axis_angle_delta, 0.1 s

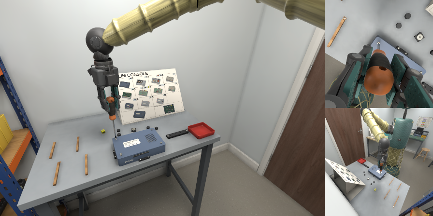R 835 -180 218, 1 -1 -100, -11 -99 1, 31. Base. Camera 329 110 472, 57 -70 -44, -77 -63 1

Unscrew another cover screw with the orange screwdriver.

position: 0.1 -0.2 -0.3; rotation: 0.01 0.03 1.00 27.5; gripper: 2.2
base: 0.0 0.0 0.0
